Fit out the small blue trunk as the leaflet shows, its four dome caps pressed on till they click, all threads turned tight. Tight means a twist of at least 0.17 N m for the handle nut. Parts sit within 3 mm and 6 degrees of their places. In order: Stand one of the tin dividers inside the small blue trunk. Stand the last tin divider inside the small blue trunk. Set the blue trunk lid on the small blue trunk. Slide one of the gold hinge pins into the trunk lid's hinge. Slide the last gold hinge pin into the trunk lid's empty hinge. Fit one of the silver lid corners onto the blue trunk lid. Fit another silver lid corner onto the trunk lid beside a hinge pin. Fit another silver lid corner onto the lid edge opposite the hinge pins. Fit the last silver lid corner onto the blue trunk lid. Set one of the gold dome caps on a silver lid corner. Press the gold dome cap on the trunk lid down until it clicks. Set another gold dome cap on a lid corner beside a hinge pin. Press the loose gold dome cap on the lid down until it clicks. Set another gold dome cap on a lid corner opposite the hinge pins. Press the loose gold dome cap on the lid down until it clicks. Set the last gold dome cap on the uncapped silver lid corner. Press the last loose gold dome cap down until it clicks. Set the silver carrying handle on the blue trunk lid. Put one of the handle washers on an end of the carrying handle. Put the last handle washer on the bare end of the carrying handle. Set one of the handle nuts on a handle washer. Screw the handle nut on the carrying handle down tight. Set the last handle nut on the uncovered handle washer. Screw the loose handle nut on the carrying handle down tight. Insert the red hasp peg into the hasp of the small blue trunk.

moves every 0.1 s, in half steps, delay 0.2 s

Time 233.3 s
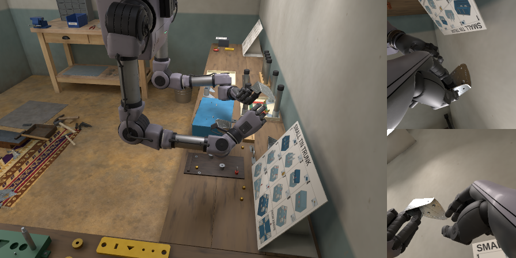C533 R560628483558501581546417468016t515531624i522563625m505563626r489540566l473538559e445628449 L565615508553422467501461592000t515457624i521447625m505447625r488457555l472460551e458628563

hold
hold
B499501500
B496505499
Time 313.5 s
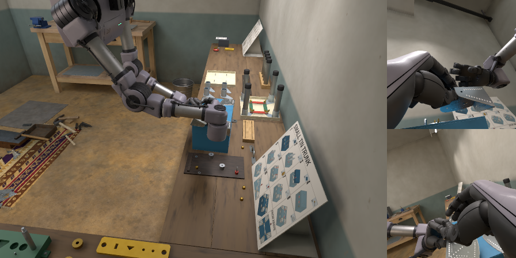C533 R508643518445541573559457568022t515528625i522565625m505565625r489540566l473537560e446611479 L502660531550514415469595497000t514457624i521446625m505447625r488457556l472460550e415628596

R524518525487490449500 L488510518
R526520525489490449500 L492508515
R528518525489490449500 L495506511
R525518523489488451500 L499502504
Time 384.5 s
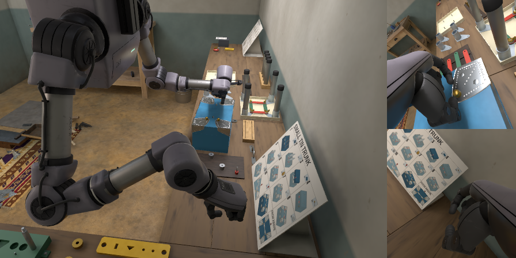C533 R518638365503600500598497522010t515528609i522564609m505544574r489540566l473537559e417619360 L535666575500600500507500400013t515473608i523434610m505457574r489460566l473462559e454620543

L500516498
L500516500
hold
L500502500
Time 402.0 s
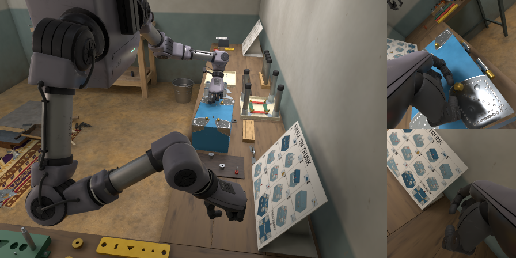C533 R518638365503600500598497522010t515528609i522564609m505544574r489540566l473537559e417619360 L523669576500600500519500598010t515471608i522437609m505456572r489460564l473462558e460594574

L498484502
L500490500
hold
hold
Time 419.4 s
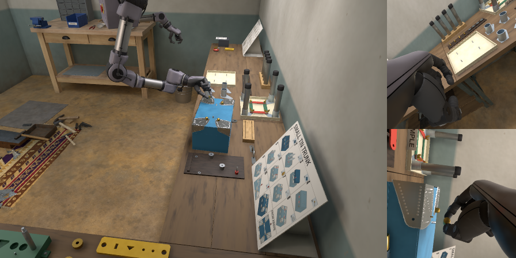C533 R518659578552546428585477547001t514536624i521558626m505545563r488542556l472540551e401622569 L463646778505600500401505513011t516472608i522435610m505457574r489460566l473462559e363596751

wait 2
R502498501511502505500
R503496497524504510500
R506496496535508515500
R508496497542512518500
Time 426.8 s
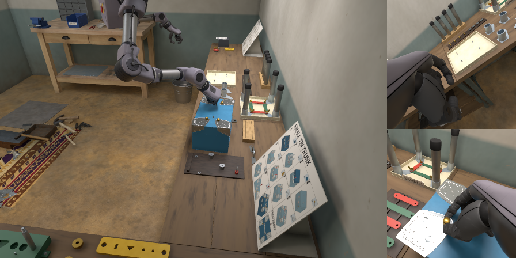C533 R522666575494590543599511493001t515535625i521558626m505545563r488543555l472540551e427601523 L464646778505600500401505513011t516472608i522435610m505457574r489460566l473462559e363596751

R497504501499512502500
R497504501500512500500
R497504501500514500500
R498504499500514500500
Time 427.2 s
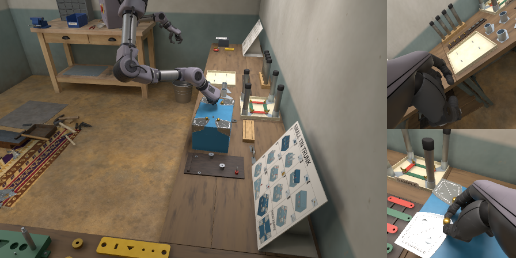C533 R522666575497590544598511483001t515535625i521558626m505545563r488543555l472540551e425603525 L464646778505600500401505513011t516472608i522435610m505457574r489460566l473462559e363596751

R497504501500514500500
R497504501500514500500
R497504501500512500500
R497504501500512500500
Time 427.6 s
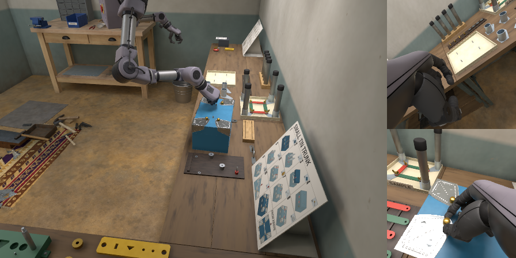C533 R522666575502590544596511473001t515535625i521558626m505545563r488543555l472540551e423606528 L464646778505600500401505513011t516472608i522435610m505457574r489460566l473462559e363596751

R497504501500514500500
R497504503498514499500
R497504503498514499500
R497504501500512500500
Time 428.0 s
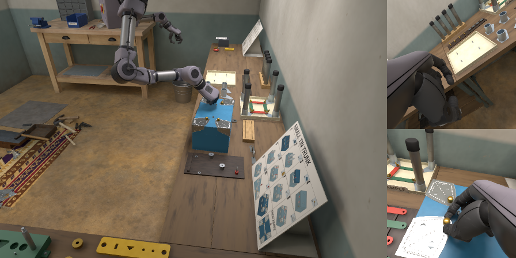C533 R522666575506590543593511464001t515535625i521558626m505545563r488543555l472540551e420608531 L464646778505600500401505513011t516472608i522435610m505457574r489460566l473462559e363596751

hold
hold
R499500502500502500500
R499498502
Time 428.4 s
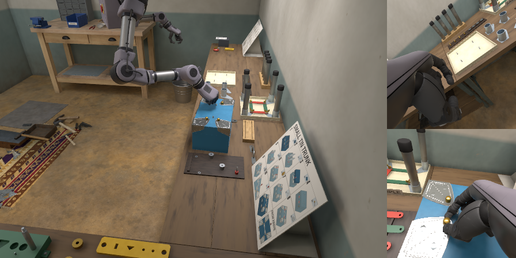C533 R522666575509590543590511459001t515535625i521558626m505545563r488543555l472540551e419610533 L464646778505600500401505513011t516472608i522435610m505457574r489460566l473462559e363596751

R499498502499500497500
R500498500497500497500
R498500499497500497500
R499500502497500497500
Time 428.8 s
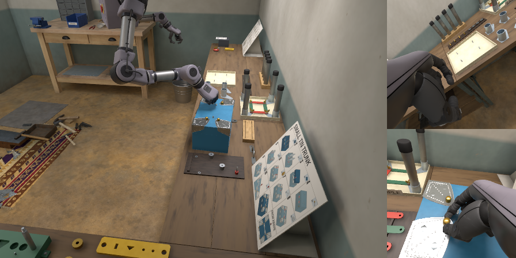C533 R521666575510590542590510458001t515535625i521558626m505545563r488543555l472540551e419610533 L463646778505600500401505513011t516472608i522435610m505457574r489460566l473462559e363596751

R499500502498500495500
hold
R498500499499500497500
R498500499497500497500
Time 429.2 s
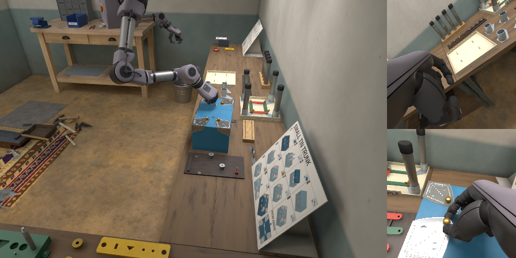C533 R521666575513591540590506458001t515535625i521558626m505545563r488543555l472540551e417611535 L463646778505600500401505513011t516472608i522435610m505457574r489460566l473462559e363596751

R500500500497500497500
R500500500498500495500
R500500500
R497502501499500497500
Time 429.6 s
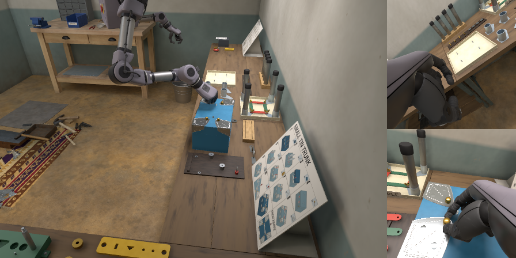C533 R521666575515591539591503458001t515535625i521558626m505545563r488543555l472540551e416611536 L463646778505600500401505513011t516472608i522435610m505457574r489460566l473462559e363596751

hold
R500500500
hold
hold
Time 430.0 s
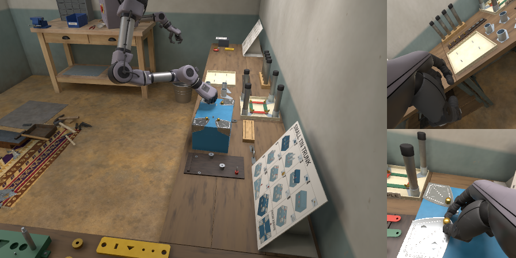C533 R521666575516591538591502458001t515535625i521558626m505545563r488543555l472540551e415612536 L463646778505600500401505513011t516472608i522435610m505457574r489460566l473462559e363596751

hold
R499500502
R499502502
hold
R500504500
R500506500
hold
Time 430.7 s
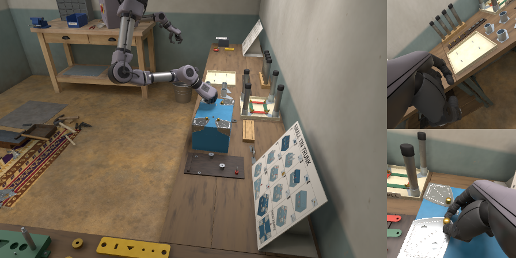C533 R521666575516591538591501458001t515535625i521558626m505545563r488543555l472540551e415612537 L463646778505600500401505513011t516472608i522435610m505457574r489460566l473462559e363596751

hold
R500500500500498500500
R500494500500494500500
R502494501500482500500
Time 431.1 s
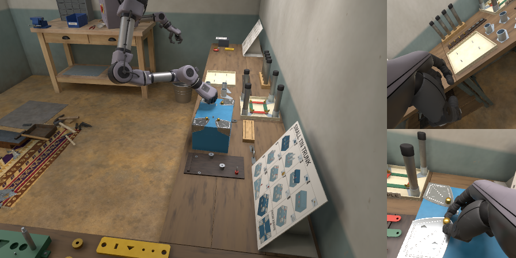C533 R521666575516591538591502458001t515535625i521558626m505545563r488543555l472540551e415611536 L463646778505600500401505513011t516472608i522435610m505457574r489460566l473462559e363596751

R504496500499472502500
R505498498498468504500
R504498500498468504500
R504498500499468502500
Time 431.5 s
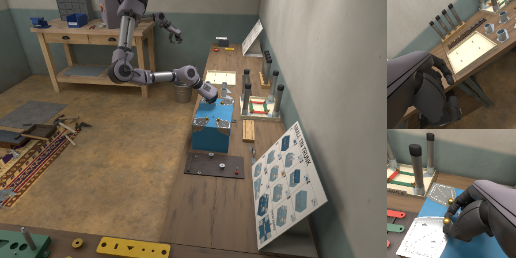C533 R521665575509591540596503472001t515535625i521558626m505545563r488543555l472540551e420607529 L463646778505600500401505513011t516472608i522435610m505457574r489460566l473462559e363596751

R504498500499468502500
R504498500500468504500
R504498500500468504500
R504500500499468502500
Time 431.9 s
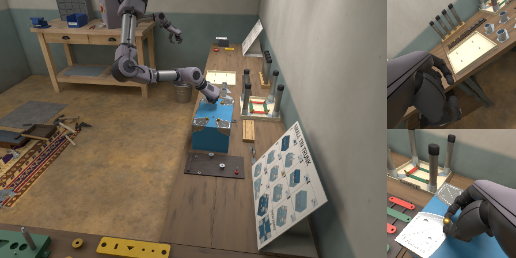C533 R522665575498592540600504496001t515535625i521558626m505545563r488543555l472540551e427600522 L463646778505600500401505513011t516472608i522435610m505457574r489460566l473462559e363596751

R504500502499472502500
R504500502500474504500
R504500500500474504500
R504500500498474504500
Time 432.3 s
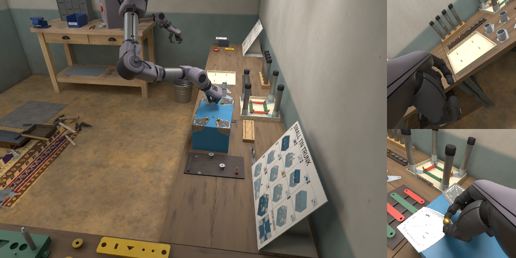C533 R522665576487592538598507519001t515535625i521558626m505545563r488543555l472540551e435596518 L463646778505600500401505513011t516472608i522435610m505457574r489460566l473462559e363596751

R502502501498474504500
R504502502499474502500
R504500500499474502500
R504500500498474504500
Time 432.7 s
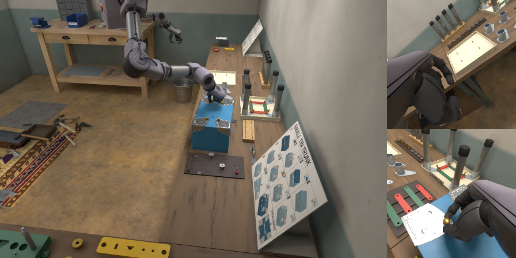C533 R523665576477591534592509537001t515535625i521558626m505545563r488543555l472540551e441594518 L463646778505600500401505513011t516472608i522435610m505457574r489460566l473462559e363596751

R504500502498474504500
R503502503501474503500
R502502501501476503500
R502500501499486502500t502509497i499492497
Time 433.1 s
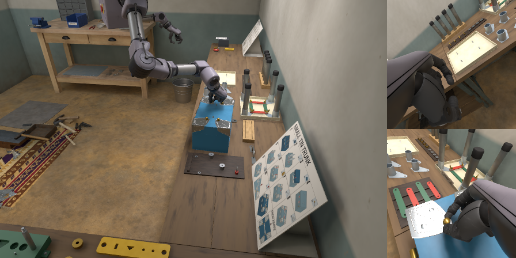C533 R523666576469591528583511555001t515535625i521558626m505545563r488543555l472540551e446596520 L463646778505600500401505513011t516472608i522435610m505457574r489460566l473462559e363596751

hold
hold
hold
hold
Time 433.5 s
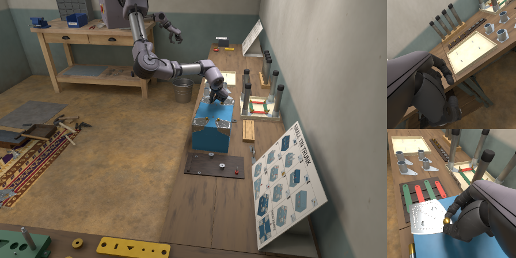C533 R523666576466591525578512562001t515536624i521558626m505545563r488543555l472540551e448597521 L463646778505600500401505513011t516472608i522435610m505457574r489460566l473462559e363596751

R499500502
R499502502
R500504500
R500504500
R500504500
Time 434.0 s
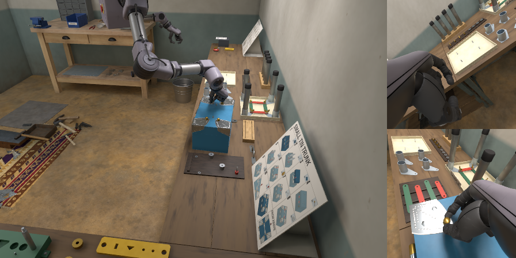C533 R523666576466591525578512562001t515536624i521558626m505545563r488543555l472540551e448598522 L463646778505600500401505513011t516472608i522435610m505457574r489460566l473462559e363596751

hold
hold
Rt502506498i499494498
Rt501502499i500498499
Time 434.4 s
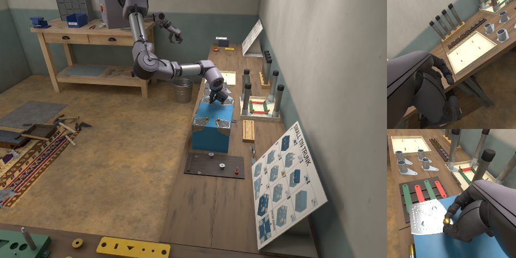C533 R523666576466591525578512562001t515535624i521557625m505545563r488543555l472540551e448598522 L463646778505600500401505513011t516472608i522435610m505457574r489460566l473462559e363596751

Rt500499500i500501500
hold
Ri500502500
Rt500500499
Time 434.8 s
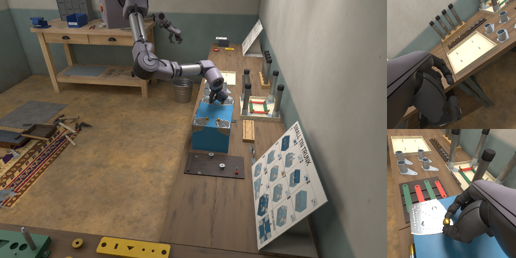C533 R523666576466591525578512562003t514533625i521558625m505545563r488543555l472540551e448598522 L463646778505600500401505513011t516472608i522435610m505457574r489460566l473462559e363596751

Rt500498500i500504501
Rt501495500i501507501m500499503r500499503l500499502
Ri501508501m500500506r500497506l500499504
Rt501498500i501509501m500500506r500498507l501498505
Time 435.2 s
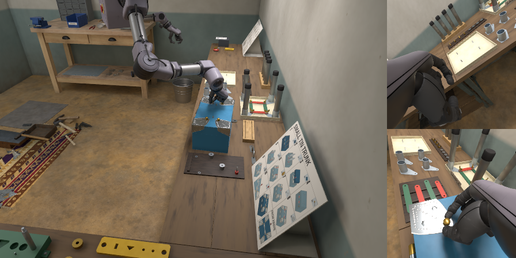C533 R523666576466591525578512562006t515531624i521559625m505544564r488543556l472539552e448598522 L463646778505600500401505513011t516472608i522435610m505457574r489460566l473462559e363596751

Ri501508501m500500506r500499506l500499505
Ri501507501m500499505r500500504l500499504
Ri501507501r500500503
Rm500500502
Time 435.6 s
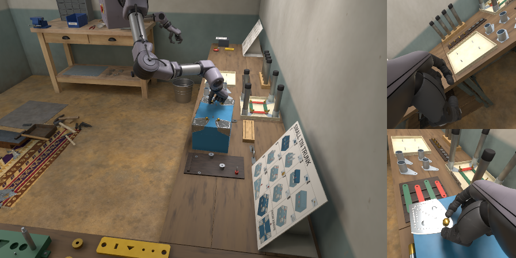C533 R523666576466591525578512562010t515529624i522564625m505544572r489540564l473538558e448598522 L463646778505600500401505513011t516472608i522435610m505457574r489460566l473462559e363596751

Ri501505502l500500501
R498500499m500500501
R498490499
R499482502
R499482502495504496500i500498500
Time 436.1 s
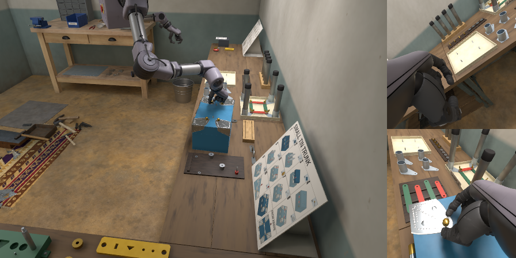C533 R523666576466591525578512562012t515529624i522567626m505543574r489540566l473537560e448597521 L463646778505600500401505513011t516472608i522435610m505457574r489460566l473462559e363596751

R500486500490510492500i500495499
R496494500488514488500
R495496502486516486500
R497498503486516486500
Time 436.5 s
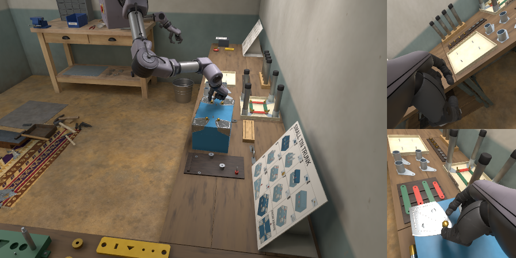C533 R523663576471593522581512557011t515529624i522566626m505543574r489540566l473537560e445594518 L463646778505600500401505513011t516472608i522435610m505457574r489460566l473462559e363596751

R497498501486516488500
R497498503486516488500
R497498503485516485500
R497500503485516485500
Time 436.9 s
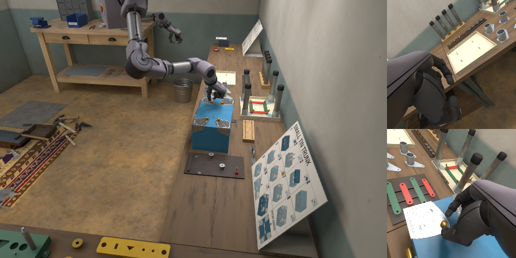C533 R523662576483597515589509546010t515529624i522564626m505543574r489540566l473537560e438598520 L464646778505600500401505513011t516472608i522435610m505457574r489460566l473462559e363596751

R497498501485516485500
R497498501486516486500
R497498501488514488500
R499500502490510492500
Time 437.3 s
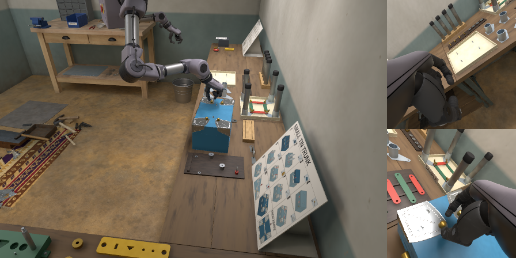C533 R523662576495600505594503534010t515529624i522564626m505543574r489540566l473537560e429606527 L463646778505600500401505513011t516472608i522435610m505457574r489460566l473462559e363596751

R499500502
hold
hold
Rt500501500i500498500
